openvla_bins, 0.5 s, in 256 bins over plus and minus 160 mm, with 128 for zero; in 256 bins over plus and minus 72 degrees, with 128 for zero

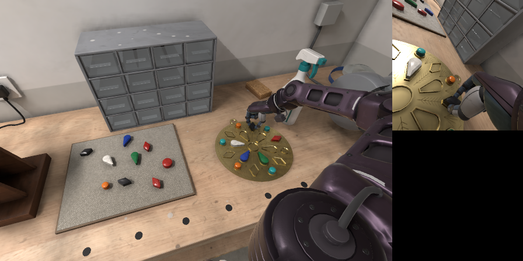R 209 -22 717, 0 69 72, -78 -46 43, 8, tips 13 23 104, 13 51 105, 5 38 52, -9 36 47, -18 35 43. Base. Head -43 46. Camera 1404, 0 -69 -72

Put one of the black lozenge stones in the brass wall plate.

128 129 129 128 128 128 0 128 128 128 128 128 128 128 128 128 128 128 128 128 128 128 128 128 128 128 128
